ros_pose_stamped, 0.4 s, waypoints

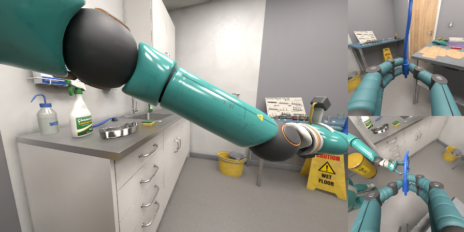R 433 -429 432, 45 54 -71, 77 -64 0, 6, tips 0 -14 144, 12 9 146, -12 11 146. L 549 -297 158, 50 -86 -6, -86 -50 -8, 7, tips 0 12 144, 12 -12 146, -12 -13 146. Base. Camera 197 22 244, 96 24 -14, 24 -97 0
right_pose: {position: {x: 0.4325, y: -0.4288, z: 0.4320}, orientation: {x: -0.838, y: -0.392, z: -0.343, w: 0.161}}
right_gripper: {position: 0.0064}
right_thumb: {thumb_x: 0.0000, thumb_y: -0.0136, thumb_z: 0.1440}
right_index: {index_x: 0.0115, index_y: 0.0087, index_z: 0.1458}
right_middle: {middle_x: -0.0115, middle_y: 0.0109, middle_z: 0.1458}
left_pose: {position: {x: 0.5494, y: -0.2971, z: 0.1581}, orientation: {x: 0.616, y: -0.388, z: 0.607, w: 0.318}}
left_gripper: {position: 0.0073}
left_thumb: {thumb_x: 0.0000, thumb_y: 0.0120, thumb_z: 0.1441}
left_index: {index_x: 0.0115, index_y: -0.0121, index_z: 0.1458}
left_middle: {middle_x: -0.0115, middle_y: -0.0126, middle_z: 0.1463}
base: {forward: 0.0000, left: 0.0000, turn_left: 0.000}

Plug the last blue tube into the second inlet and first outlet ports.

right_pose: {position: {x: 0.4338, y: -0.4280, z: 0.4319}, orientation: {x: -0.838, y: -0.392, z: -0.343, w: 0.161}}
right_gripper: {position: 0.0000}
right_thumb: {thumb_x: 0.0000, thumb_y: 0.0116, thumb_z: 0.1299}
right_index: {index_x: 0.0115, index_y: -0.0109, index_z: 0.1359}
right_middle: {middle_x: -0.0115, middle_y: -0.0095, middle_z: 0.1361}
left_pose: {position: {x: 0.5506, y: -0.2967, z: 0.1576}, orientation: {x: 0.617, y: -0.388, z: 0.607, w: 0.318}}
left_gripper: {position: 0.0000}
left_thumb: {thumb_x: 0.0000, thumb_y: -0.0140, thumb_z: 0.1286}
left_index: {index_x: 0.0115, index_y: 0.0073, index_z: 0.1359}
left_middle: {middle_x: -0.0115, middle_y: 0.0086, middle_z: 0.1360}
base: {forward: -0.0345, left: -0.0031, turn_left: 0.016}
